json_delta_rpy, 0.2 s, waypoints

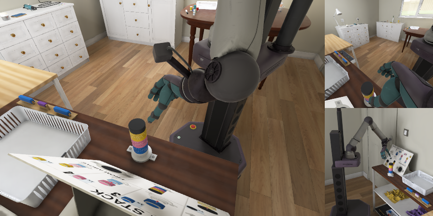R 473 63 225, 44 -38 -81, -66 -75 0, 72, tips 15 3 124, 21 90 126, 4 91 125, -12 90 121, -28 92 108. Base. Camera 671 338 525, -48 -57 -67, -76 65 -1

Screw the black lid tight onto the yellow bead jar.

{"arm": {"position": {"x": -5.2, "y": 5.3, "z": 5.9}, "rotation": {"roll": -1.5, "pitch": -1.7, "yaw": 0.0}, "thumb": {"thumb_x": -0.8, "thumb_y": 0.2, "thumb_z": -0.1}, "index": {"index_x": 0.3, "index_y": -0.1, "index_z": -0.7}, "middle": {"middle_x": 0.0, "middle_y": 0.7, "middle_z": 0.8}, "ring": {"ring_x": 0.0, "ring_y": 0.1, "ring_z": 0.0}, "little": {"little_x": 0.1, "little_y": 0.1, "little_z": 0.4}}, "base": {"forward": -0.1, "left": 0.0, "turn_left": 0.0}}
